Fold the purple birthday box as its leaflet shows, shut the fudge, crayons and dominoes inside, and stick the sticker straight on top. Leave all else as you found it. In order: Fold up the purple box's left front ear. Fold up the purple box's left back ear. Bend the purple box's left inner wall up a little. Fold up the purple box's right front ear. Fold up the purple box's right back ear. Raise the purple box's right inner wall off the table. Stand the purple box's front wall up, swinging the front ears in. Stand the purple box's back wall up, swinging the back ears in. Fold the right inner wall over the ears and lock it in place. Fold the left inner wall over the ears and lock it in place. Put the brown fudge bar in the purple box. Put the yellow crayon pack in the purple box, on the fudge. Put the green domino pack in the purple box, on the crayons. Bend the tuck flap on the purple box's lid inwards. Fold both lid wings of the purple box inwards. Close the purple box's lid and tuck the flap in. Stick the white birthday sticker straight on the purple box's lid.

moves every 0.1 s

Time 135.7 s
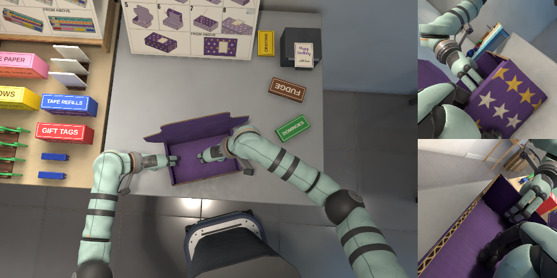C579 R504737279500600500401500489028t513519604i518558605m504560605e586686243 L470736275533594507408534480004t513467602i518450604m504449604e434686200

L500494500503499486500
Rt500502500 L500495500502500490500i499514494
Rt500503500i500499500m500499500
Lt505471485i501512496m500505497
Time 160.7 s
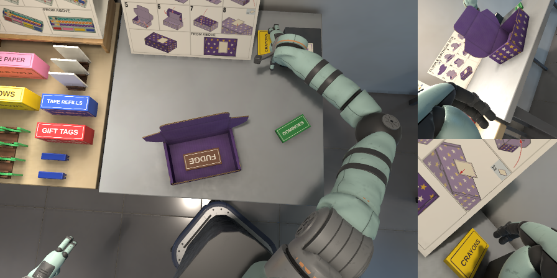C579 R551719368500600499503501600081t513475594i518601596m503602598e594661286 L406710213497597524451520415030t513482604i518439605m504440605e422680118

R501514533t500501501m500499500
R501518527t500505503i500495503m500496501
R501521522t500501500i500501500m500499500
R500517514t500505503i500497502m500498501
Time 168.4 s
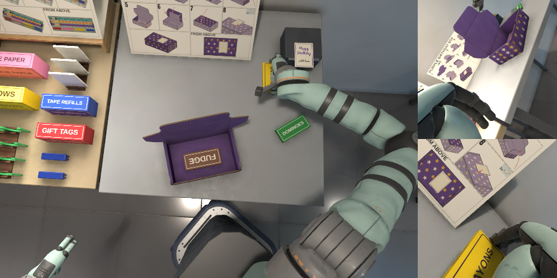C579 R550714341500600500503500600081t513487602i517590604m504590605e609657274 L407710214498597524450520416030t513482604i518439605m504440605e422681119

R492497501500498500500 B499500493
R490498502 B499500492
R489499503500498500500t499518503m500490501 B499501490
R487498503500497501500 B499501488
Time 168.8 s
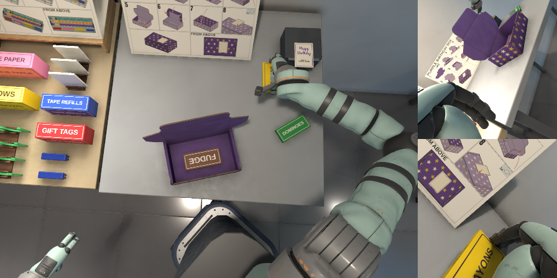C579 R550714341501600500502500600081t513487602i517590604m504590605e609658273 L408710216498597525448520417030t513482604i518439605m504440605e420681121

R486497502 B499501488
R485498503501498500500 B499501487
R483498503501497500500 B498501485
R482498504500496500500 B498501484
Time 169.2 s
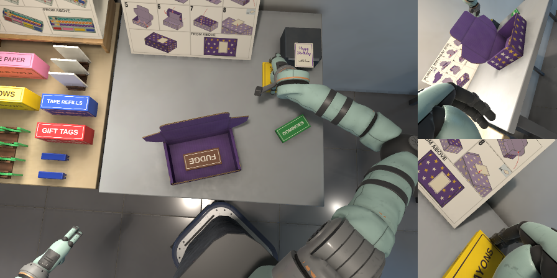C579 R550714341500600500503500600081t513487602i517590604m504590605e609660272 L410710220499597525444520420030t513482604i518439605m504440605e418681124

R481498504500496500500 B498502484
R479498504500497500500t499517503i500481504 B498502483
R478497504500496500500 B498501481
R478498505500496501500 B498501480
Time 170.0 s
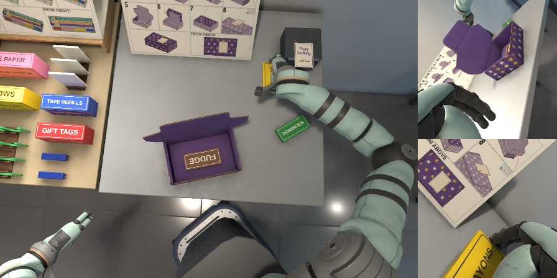C579 R550714341500600500503500600081t513487602i518590604m504590605e607667269 L416710231502597524435520427030t513482604i518439605m504440605e413681135

R474498506500495500500 B497502478
R474497506500496500500 B498501477
R473497506501495500500 B498501477
R473499507501495501500 B497502477
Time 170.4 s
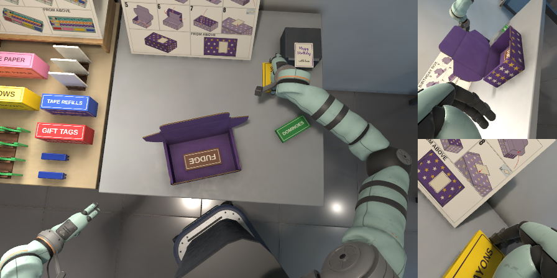C579 R550714341501600500502500600081t513487602i518590604m504590605e605669267 L420710237504597524430520432030t513482604i518439605m504440605e410681141

R473498507500495501500 B497502476
R472497505500495500500 B497502476
R472498505500495500500 B497502476
R473498506501496500500 B498502476
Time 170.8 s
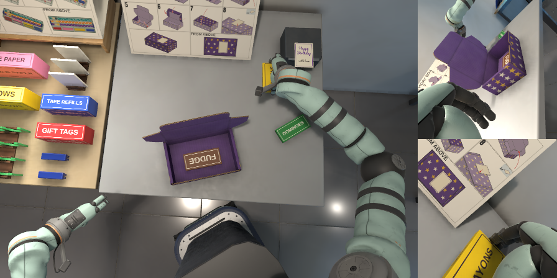C579 R551714341500600500502500600081t513487602i518590604m504590605e603671264 L425710243506597524425520437030t513482604i518439605m504440605e408681148

R473498507501495500500 B498502476
R472498507500495500500 B497502476
R473498506500495500500 B497502476
R474498505501496501500 B498502477
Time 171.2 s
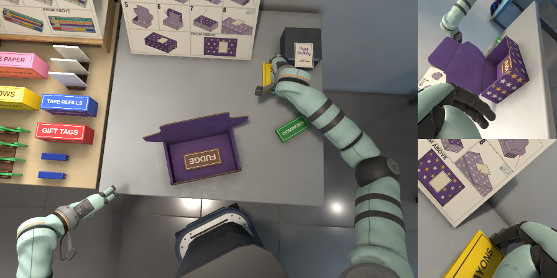C579 R551714341501600500502500600081t513487602i518590604m504590605e600672261 L431710249508597523420520443030t513482604i518439605m504440605e406681155

R474498505501496501500 B498502478
R474498506500495500500 B497502478
R475498506500495500500 B497502478
R476498505500496500500 B498501479
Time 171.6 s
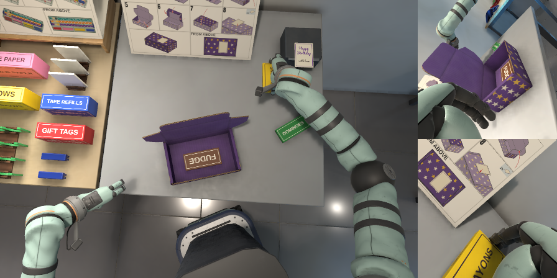C579 R551714341500600500502500600081t513487602i518590604m504590605e597672259 L436710253509597523417520449030t513482604i518439605m504440605e405681162

R477497505501496500500 B498501480
R478498506501496501500t500516503i499480504e483495509 B498502480
R479498505500496501500 B498502481
R479498504500497500500 B498501482
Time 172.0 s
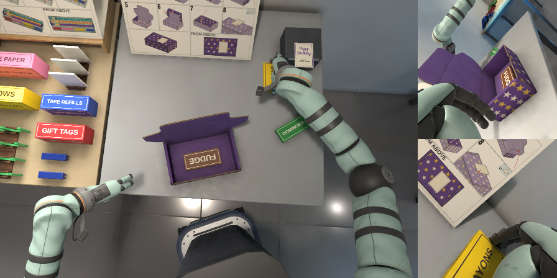C579 R551714341500600500503500600081t513487602i518590604m504590605e595671257 L441710257511597522414520454030t513482604i518439605m504440605e405680168

R480498504500497500500 B498501483
R483498504501497500500 B498501484
R484498503501497500500 B498501485
R485498503500497500500 B499501487
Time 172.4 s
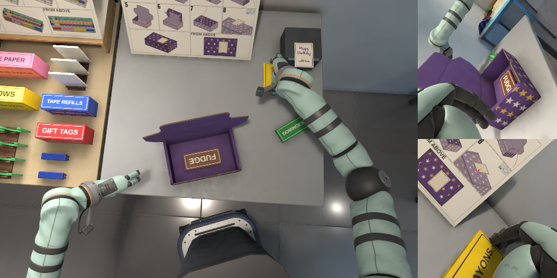C579 R551714341500600500503500600081t513487602i518590604m504589605e592670255 L446710260512597522411520458030t513482604i518439605m504440605e405680173

R486498503500497500500 B499501488
R487498503 B499501488
R488498502500498500500 B499501489
R490498502 B499501491
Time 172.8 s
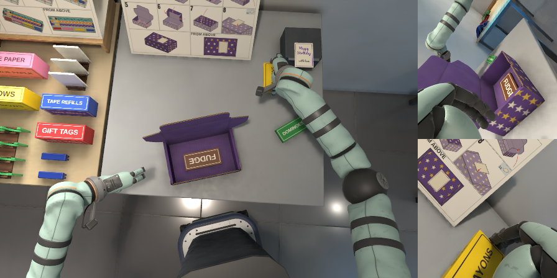C579 R551714341500600500503500600081t513487602i518590604m504589605e590669254 L449710262513597521410520462030t513482604i518439605m504440605e405680176

R492498501501499500500 B499501493
R493498500501499500500 B499501494
R495498500500499500500 B499500495
R497498500 B499500496
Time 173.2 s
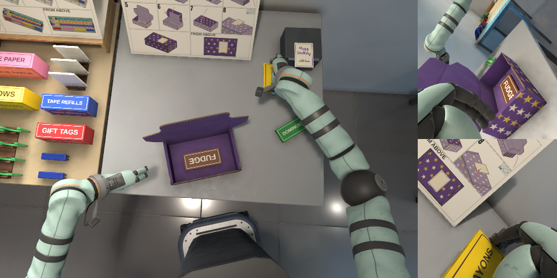C579 R551714341501600500503500600081t513487602i518590604m504589605e589668253 L450710263513597521409520463030t513482604i518439605m504440605e405680178

R499498500
hold
R499498499t498516503
hold
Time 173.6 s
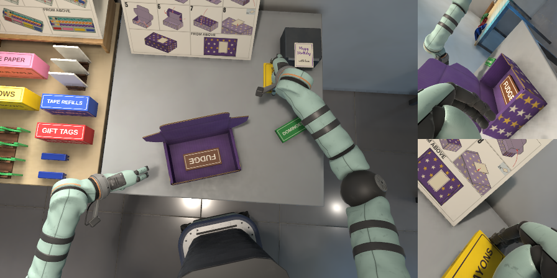C579 R551714341501600500504500600081t513487602i518590604m504589605e588668253 L451710263513597521409520464030t513482604i518439605m504440605e405680178

hold
hold
R502498479500489500500
R502498459500479500500
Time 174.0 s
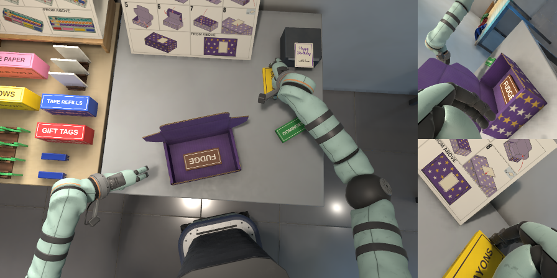C579 R551714335501600501492500600081t512487602i518589604m504589605e593670251 L451710263513597521409520464030t513482604i518439605m504440605e405680178

R503498453500475501500
R504498452499474501500
R503498452499475500500
R502499453499475500500
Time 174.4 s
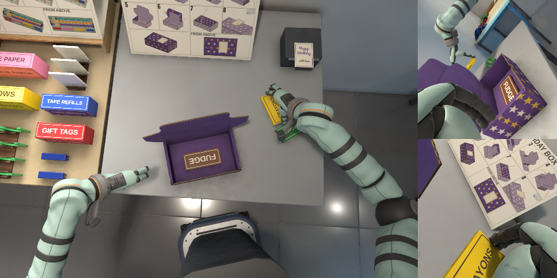C579 R552714314501600502455499589081t512487602i518589604m504589605e610674239 L451710263513597521409520464030t513482604i518439605m504440605e405680178

R501499454499474500500
R500499454498474501500
R495499456498474501500
R487498461499473500500
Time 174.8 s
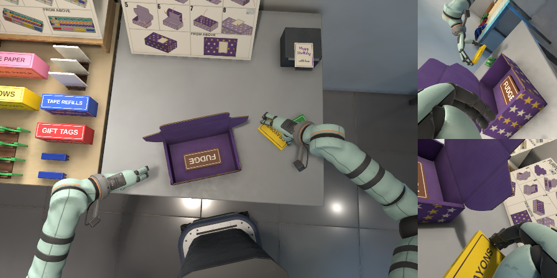C579 R551714295500600501424499565081t512487602i518589604m504589605e622672231 L451710263513597521409520464030t513482604i518439605m504440605e405680178

R475498470499473500500
R465498478499473500500
R459498484499473500500
R456498486499474500500
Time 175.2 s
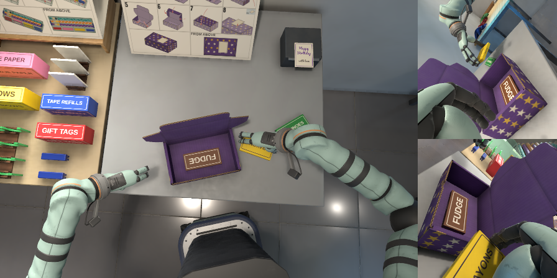C579 R535714286500600501404500529081t512487602i518589604m504589605e617671236 L451710263513597521409520464030t513482604i518439605m504440605e405680178

R455497487499475500500
R455497488500476501500
R455497489500479501500
R456498491500482500500
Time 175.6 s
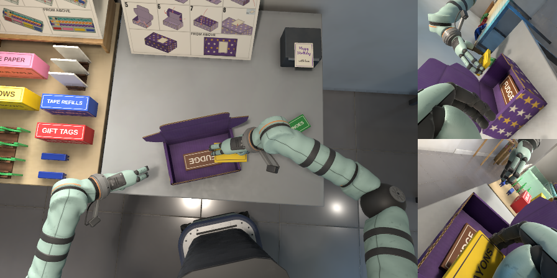C579 R514713281500600500400500495081t512487602i518589604m504589605e601672246 L451710263513597521409520464030t513482604i518439605m504440605e405680178

R456499492500486500500
R458502494500490500500t500516503
R467513496500493501500
R478523497501496501500
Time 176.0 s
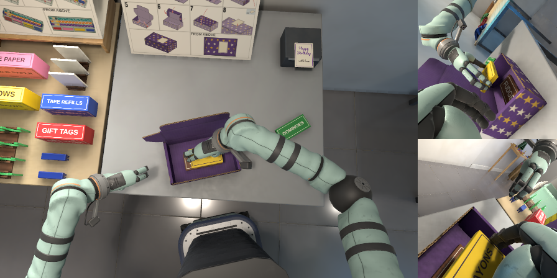C579 R497718279500600499402500480081t513487602i518589604m504589605e584673250 L450710263513597521409520464030t513482604i518439605m504440605e405680178

R490530498
R499532499
R502526499
R502519499
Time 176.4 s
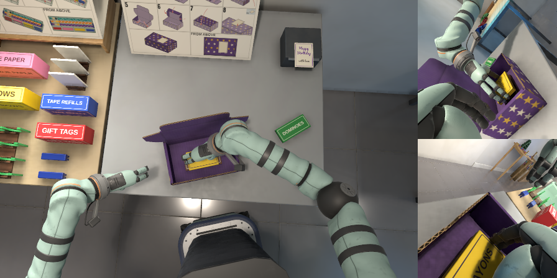C579 R496731279500600500402500479081t513487602i518589604m504589605e578678247 L451710263513597521409520464030t513482604i518439605m504440605e405680178

R501513499
R501509499
R501504500500500500500
R502501499
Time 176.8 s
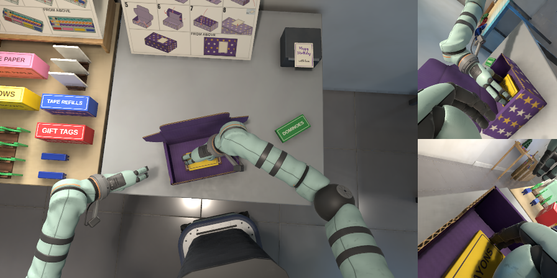C579 R496734279500600500402500479081t513486602i518590604m504589605e577679246 L451710263513597521409520464030t513482604i518439605m504440605e405680178

hold
hold
R501502500t499512503i499485504m500492501
Rt500504502i500495502m500497501
Rt499500500i500500499m500501500
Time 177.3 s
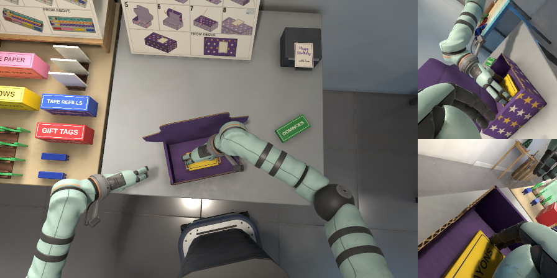C579 R495734279501600500402501479081t513485602i518590604m504589605e576679246 L451710263513597521409520464030t513482604i518439605m504440605e405680178

R502498499t499500500i500501499m500502499
R503481499t500501500i500504498m500503499
R504463499t501500500i500506497m500503498
R509457499500503500500t501496498i500509495m500506497
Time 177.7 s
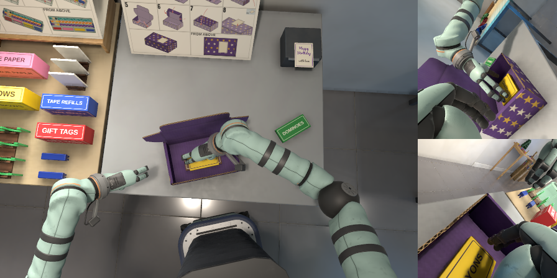C579 R496727279500600500402500479081t513485601i518591604m504592604e580677248 L451710263513597521409520464030t513482604i518439605m504440605e405680178

R517460501500506500500t500493496i500509494m500508495e522489506
R529472503500511500500t500496497i500507495m500505497
R539484505499515500500i500504497
R544491507499517501500t500501500i500502498
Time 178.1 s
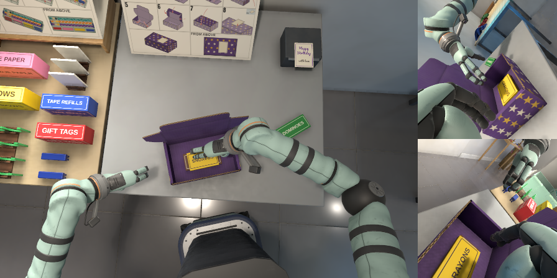C579 R508714280500600501400500495081t513479598i517596601m504598600e594673248 L451710263513597521409520464030t513482604i518439605m504440605e405680178

R545496507500517500500i500502498
R545497507500517500500i500502498
R544497507499517500500i500503498
R544497507499517500500e532497481
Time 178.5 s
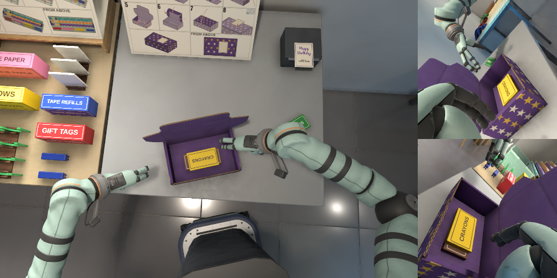C579 R528713284500600500403500522081t513480598i517595602m504598600e612672240 L451710263513597521409520464030t513482604i518439605m504440605e405680178

R544498508500518500500i501503497
R543499510500519499500i501503497
R542500513500520499500i500503497
R540502518500521500500i500503497
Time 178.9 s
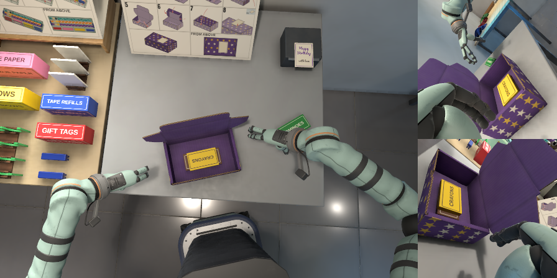C579 R547713289500600500413500550081t513480598i518595601m504598600e624669232 L451710263513597521409520464030t513482604i518439605m504440605e405680178

R538504521500521500500i500503497
R537505523500522499500i500503498
R535507524500523499500i500503498
R531511523501521500500i500503498
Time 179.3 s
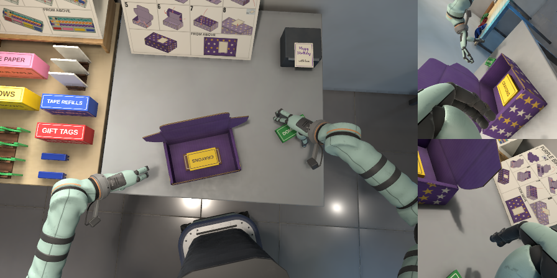C579 R564716299500600499435500576081t513480598i517595601m504598600e628668228 L451710263513597521409520464030t513482604i518439605m504440605e405680178

R526517519501517500500i500503497
R516524511501510499500i501503497
R505528503501504499500i501503497
R500519499i500503497
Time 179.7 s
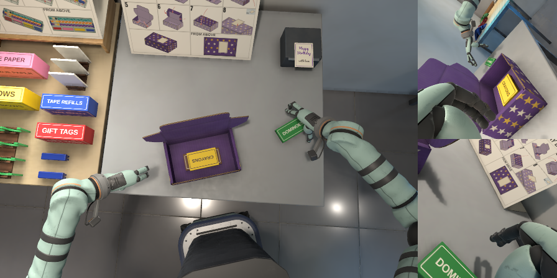C579 R571726305500600500449500586081t513480598i518595601m504598600e626673226 L451710263513597521409520464030t513482604i518439605m504440605e405680178

Ri500503497
Ri500503497
R500498499500500500500i500503498
Ri500503498
Ri501506496
Rt500501501i501503498
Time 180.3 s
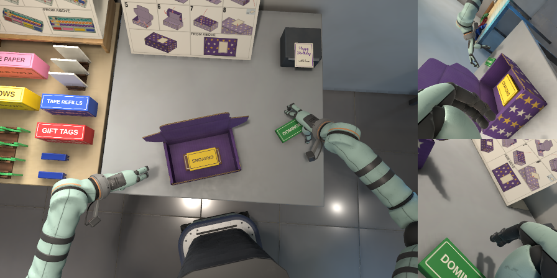C579 R571728305500600500449500586081t513480598i518597601m504598600e626673226 L451710263513597521409520464030t513482604i518439605m504440605e405680178

Rt500503502i500499500m500498502
Rt500507504i500495503m500494504
Rt500508504i500494502m500492504
hold
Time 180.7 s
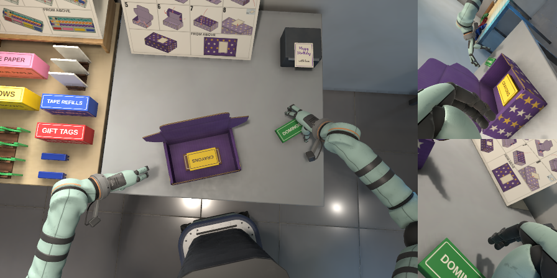C579 R571728305500600500449500586081t513487602i518590604m504592604e626673226 L451710263513597521409520464030t513482604i518439605m504440605e405680178

Ri500498501m500496502
hold
hold
R500509499t500503501i500493501m500497500
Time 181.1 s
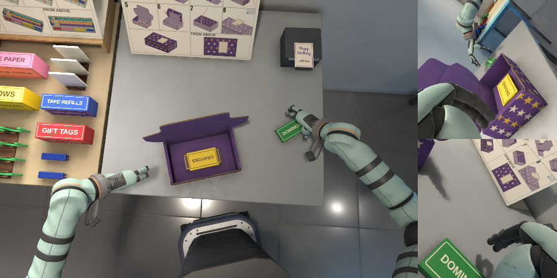C579 R571728305500600500449500586081t513489603i518589604m504589605e626673226 L451710263513597521409520464030t513482604i518439605m504440605e405680178

R500519500t500508501i500489501m500491500e490512498
R500520500t500506501i500496501m500499500
R500516499t500516503i500491501m500494500
R500508499t500504500i500498500
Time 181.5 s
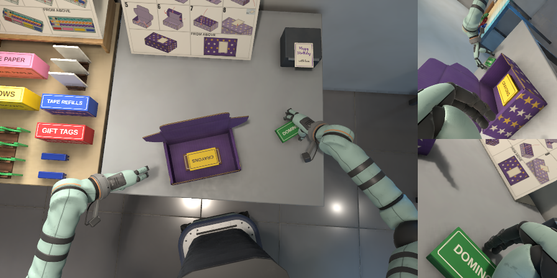C579 R571737305500600500449500586067t513501606i518578606m504583605e622678225 L451710263513597521409520464030t513482604i518439605m504440605e405680178

R500501499
Rt500501500i500500499
Rt500516500i500489500m500493500
Rt499502500i500498500m500496500
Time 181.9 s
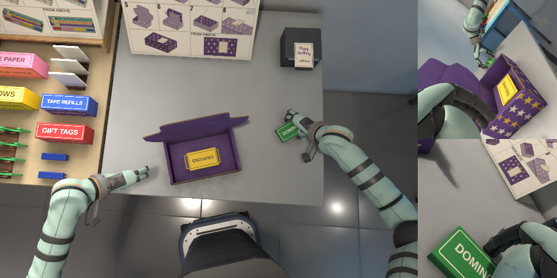C579 R571737305500600500449500586053t513508606i518572606m504577605e622678225 L451710263513597521409520464030t513482604i518439605m504440605e405680178

R500499499i500496500m500495500
Rt500491499i500497500m500495500
R500500499i500497500
Ri500496500m500495500
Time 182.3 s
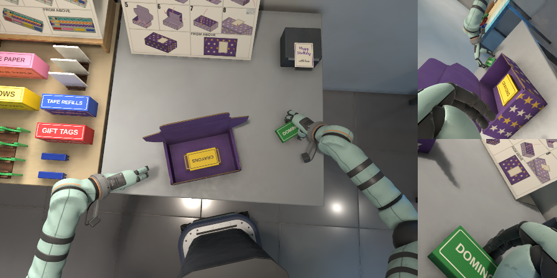C579 R571738305500600500449500586057t513501605i518570606m504572605e622678225 L451710263513597521409520464030t513482604i518439605m504440605e405680178

Ri500496500m500495500
R500500499i500496500m500495500
Ri500495500m500495500
Ri500495500m500495500
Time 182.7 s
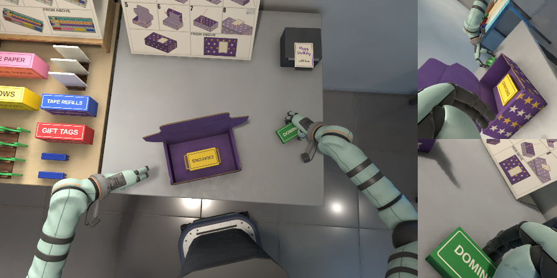C579 R571738305500600500449500586053t513501605i518566606m504566605e622678225 L451710263513597521409520464030t513482604i518439605m504440605e405680178

R500500499i500495500m500495500
R500498499i500494500m500495500
R501486499i500493500m500495500
R500471499i500493500m500495500
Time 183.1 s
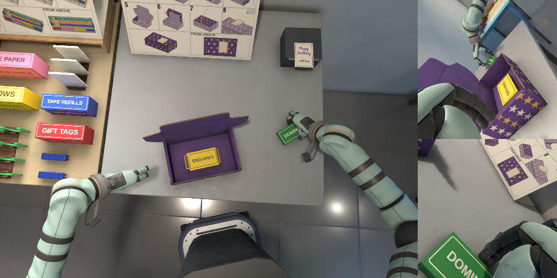C579 R571734305500600500449500586047t513500605i518559606m504560605e622677225 L451710263513597521409520464030t513482604i518439605m504440605e405680178

R498460498i500498500m500495500
R494458495500501500500m499495500
R481467487499503500500m499495500
R469477480499505500500m500494500
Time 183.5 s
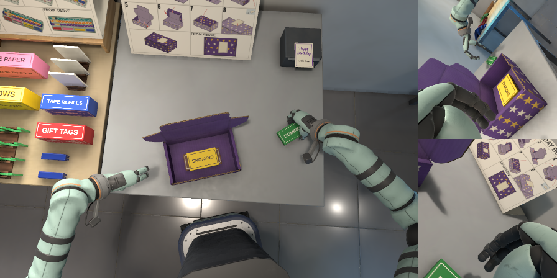C579 R565719301500600500452500588043t513500605i518558606m503554606e626672226 L451710263513597521409520464030t513482604i518439605m504440605e405680178

R463484477500506500500t500499500m500494500
R462487475500506500500m500494500
R461489475500506500500m500494500
R460490477500506500500m500494500
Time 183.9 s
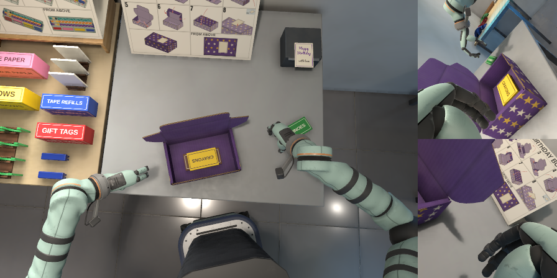C579 R548714291500600500461500592040t513499605i518558606m503546606e620678227 L451710263513597521409520464030t513482604i518439605m504440605e405680178

R458492481500506500500t500502500i500496499m500498499
R457495484500505500500t500512501i500490498m500497498
R455496487500504500500t500501500i500496500m500497500
R455498490500504500500t500503499i500496500
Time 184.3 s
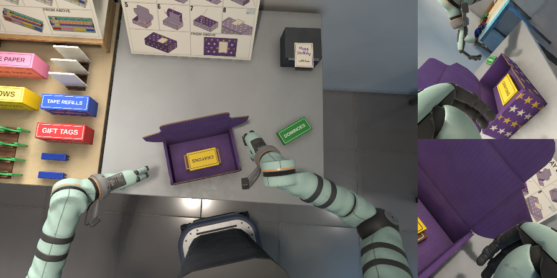C579 R528712285500600500468500595030t513505605i518552605m503542605e604685231 L451710263513597521409520464030t513482604i518439605m504440605e405680178

R455499490500504500500t500501499i500497500
R455499490500505500500t500504500i500495500
R455498491500505500500t500508500i500496500
R456499491500504500500t500509500i500496500
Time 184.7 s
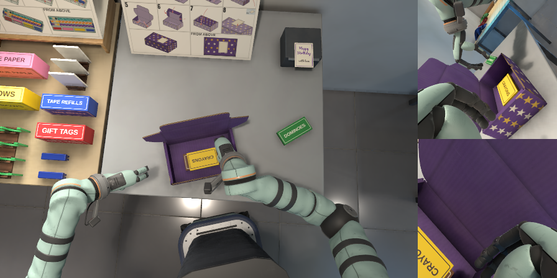C579 R508712281501600500475500597022t513510605i518547605m503541606e583690234 L451710263513597521409520464030t513482604i518439605m504440605e405680178

R460506491500503501500t500509500i500495500
R468514493501503501500t500509500i500495500e473499501
R482524496t500508500e489499501
R496529498t500508500e500500499
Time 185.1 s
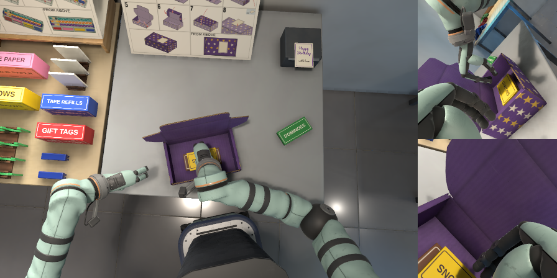C579 R496721279501600500479500598009t513520605i518542605m503541606e571690233 L450710263513597521409520464030t513482604i518439605m504440605e405680178

R502519499t500508500e503501499
Rt499507500e502500501
Rt499507500
Rt500507500
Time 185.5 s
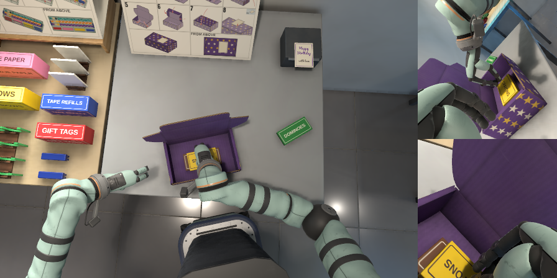C579 R496724279500600500479500598000t512529605i518542605m503541606e572691233 L451710263513597521409520464030t513482604i518439605m504440605e405680178

Rt500507500
Rt500506500
R502499500t500506498i500497499m500499499
Rt502514494i499490496m501496497
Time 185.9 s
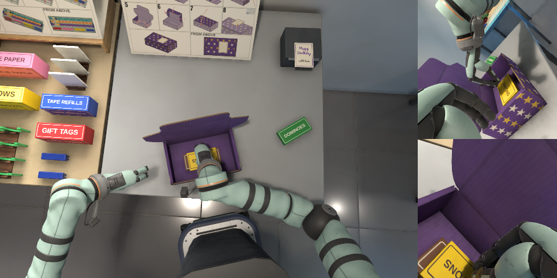C579 R496724279500600500479500598000t512534605i518542605m503541605e572691233 L451710263513597521409520464030t513482604i518439605m504440605e405680178

Rt502514494
Rt501506498i499495498m500499499
Rt501502499i500497499m499500500
Ri500498499
R503488500t500499500i500501500m500503501
R505469500499500500500t500485502i501516503m499512503e498497504
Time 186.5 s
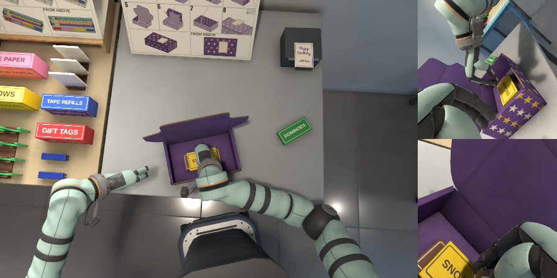C579 R496722279500600500479500598000t512534604i518542605m503541605e572691233 L451710263513597521409520464030t513482604i518439605m504440605e405680178

R514466501499499500500t500470501i502531502m499530502e508494508
R530477504500497500500t500468500i500533499m500529500e526495507
R542488506500496500500e538496502
R546495507500496500500m501513499e543496499
